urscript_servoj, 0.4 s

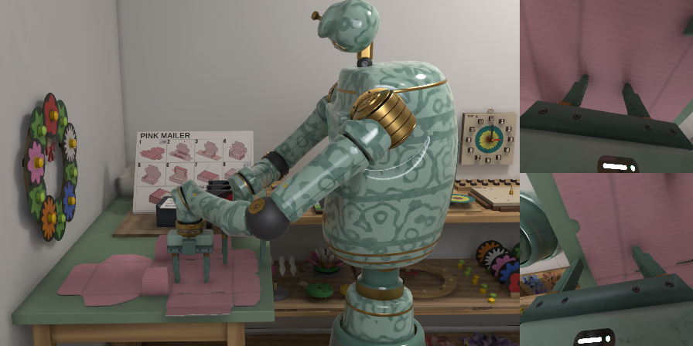R joints 49 20 -76 106 84 -117 23, 360 -45 21, 3 1 -100, 100 5 3, 88. L joints 55 12 -65 75 84 -110 -1, 489 62 15, 0 -1 -100, -100 -1 0, 62. Torso joints 355. Base. Camera 315 1429 600, 0 -97 -22, -100 0 -1
servoj([0.8518, 0.3546, -1.3187, 1.8420, 1.4717, -2.0434, 0.4029]) # right
rq_move(51) # right
servoj([0.9538, 0.2169, -1.1369, 1.3110, 1.4589, -1.9145, -0.0179]) # left
rq_move(112) # left
set_torso([0.355])
set_base([0.000, 0.000, 0.0000])

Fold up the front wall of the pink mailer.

servoj([0.8213, 0.3452, -1.3191, 1.7908, 1.4057, -1.9866, 0.3345]) # right
rq_move(113) # right
servoj([0.9441, 0.2032, -1.1371, 1.2681, 1.4330, -1.8778, -0.0575]) # left
set_base([0.000, 0.000, -0.0004])
